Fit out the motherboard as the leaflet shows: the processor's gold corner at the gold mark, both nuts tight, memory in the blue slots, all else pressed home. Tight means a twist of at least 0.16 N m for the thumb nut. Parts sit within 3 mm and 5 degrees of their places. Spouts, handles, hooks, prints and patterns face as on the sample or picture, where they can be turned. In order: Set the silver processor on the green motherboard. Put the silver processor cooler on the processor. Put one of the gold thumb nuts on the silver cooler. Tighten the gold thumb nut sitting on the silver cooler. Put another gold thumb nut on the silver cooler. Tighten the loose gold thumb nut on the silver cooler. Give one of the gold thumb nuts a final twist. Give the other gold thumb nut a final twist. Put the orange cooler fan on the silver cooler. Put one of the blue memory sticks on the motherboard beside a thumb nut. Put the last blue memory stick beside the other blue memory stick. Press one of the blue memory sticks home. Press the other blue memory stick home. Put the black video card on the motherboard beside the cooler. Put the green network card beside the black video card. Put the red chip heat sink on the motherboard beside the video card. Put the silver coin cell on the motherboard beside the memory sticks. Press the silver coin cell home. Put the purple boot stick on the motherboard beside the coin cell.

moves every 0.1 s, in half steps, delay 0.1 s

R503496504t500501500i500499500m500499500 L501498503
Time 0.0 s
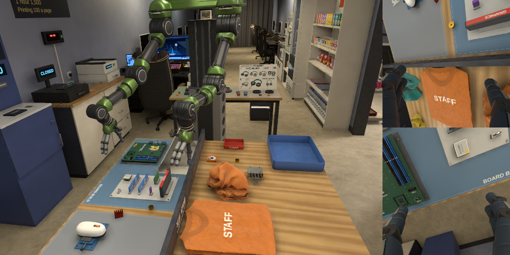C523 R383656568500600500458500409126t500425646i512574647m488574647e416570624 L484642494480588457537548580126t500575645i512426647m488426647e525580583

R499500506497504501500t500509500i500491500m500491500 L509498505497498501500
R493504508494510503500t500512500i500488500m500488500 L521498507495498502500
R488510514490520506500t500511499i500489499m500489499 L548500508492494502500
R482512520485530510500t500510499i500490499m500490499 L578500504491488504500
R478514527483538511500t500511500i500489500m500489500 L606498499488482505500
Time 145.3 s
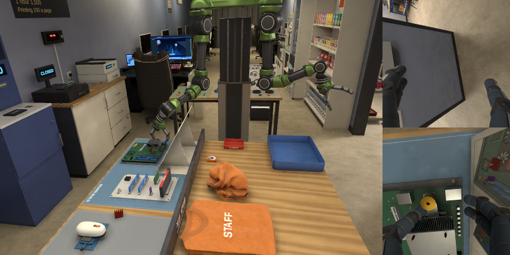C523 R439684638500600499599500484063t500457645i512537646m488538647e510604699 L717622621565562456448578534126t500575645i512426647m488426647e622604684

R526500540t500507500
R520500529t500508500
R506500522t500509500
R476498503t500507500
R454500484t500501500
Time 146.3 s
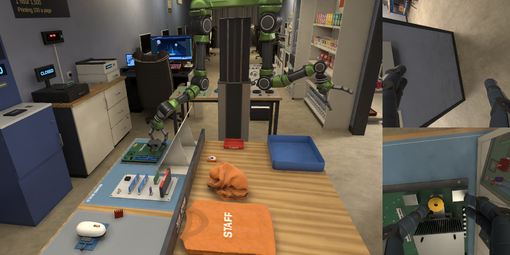C523 R436684637500600500599500483059t500462645i512537646m488538647e509604697 L717622621565562456449578535126t500575645i512426647m488426647e622604684

R512498525
R505500537
R507502545
R519500545t500504500
R526500540t500506500
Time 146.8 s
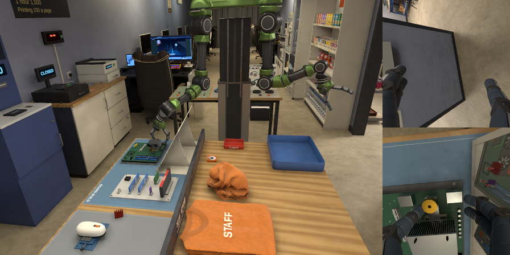C523 R439684640500600499599500484065t500456646i512537646m488538647e511604700 L717622621565562456448578535126t500575645i512426647m488426647e622604684

R522500530t500508500
R506500522t500509499
R476498503t500507499
R452500483t500502500
R458500456t500498500
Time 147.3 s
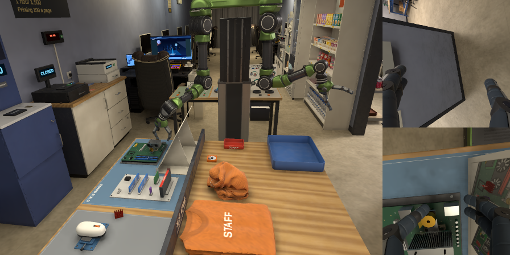C523 R441684645500600500599500483057t500464645i512537646m488538647e514604703 L717622621565562456448578534126t500575645i512426647m488426647e622604684

R480500441t500497500
R510500448t500497500
R527498472
R526498503
R512498525
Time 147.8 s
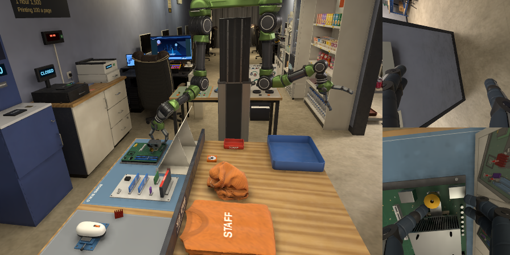C523 R437685636500600500599500483060t500461645i512537646m488538647e509604697 L717622621565562456449578535126t500575645i512426647m488426647e622604684

R505500537
R507502545t500502500
R517502544t500505500
R526500540t500507500
R521500532t500508500
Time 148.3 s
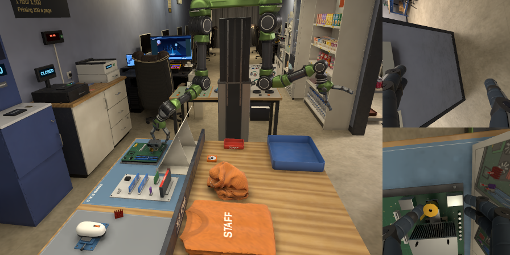C523 R439684641500600499599500484065t500455645i512537646m488538647e512604701 L717622621565562456449579535126t500575645i512426647m488426647e622604684

R506500522t500509500
R476498503t500507500
R454500484t500501500
R458500456t500498500
R478500440t500497500
